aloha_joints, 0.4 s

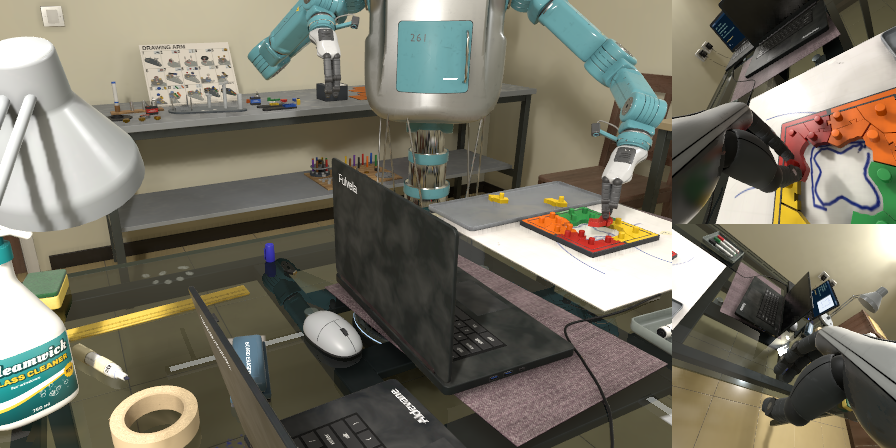R joints 36 46 -24 131 46 -94 33, 439 -230 290, 0 0 -100, 97 26 0, 31, tips 15 24 124, 24 70 125, 6 70 125. L joints 38 44 -37 63 72 -47 -28, 549 381 63, -3 -1 -100, -91 41 3, 2, tips 15 -33 125, 16 -57 126, 6 -44 71. Torso joints 363. Base. Camera 1711 6 469, -91 -16 -37, -17 99 -1
[0.668, 0.767, -0.651, 1.097, 1.251, -0.812, -0.492, 0.02, 0.015, -0.033, 0.125, 0.016, -0.057, 0.126, 0.006, -0.044, 0.071, 0.626, 0.806, -0.412, 2.286, 0.795, -1.638, 0.570, 0.33, 0.015, 0.024, 0.124, 0.024, 0.070, 0.125, 0.006, 0.070, 0.125, 0.363, 0.000, 0.000, 0.000]

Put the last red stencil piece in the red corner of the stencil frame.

[0.722, 0.672, -0.648, 0.900, 1.319, -0.797, -0.698, 0.00, 0.015, -0.038, 0.125, 0.016, -0.053, 0.125, 0.006, -0.044, 0.071, 0.625, 0.806, -0.411, 2.285, 0.797, -1.636, 0.569, 0.33, 0.015, 0.024, 0.124, 0.024, 0.070, 0.125, 0.006, 0.070, 0.125, 0.363, 0.000, 0.000, 0.000]
